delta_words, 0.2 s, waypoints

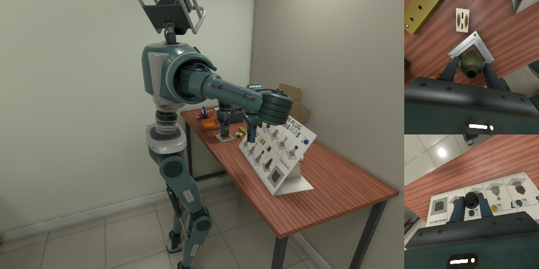R 201 509 950, 1 100 0, -17 0 99, 30. L 115 617 1267, 2 100 0, -50 1 -87, 57. Base. Camera 674, -1 46 89, 100 3 0

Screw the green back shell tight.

R right 0 close 9 L up 30 B500500500
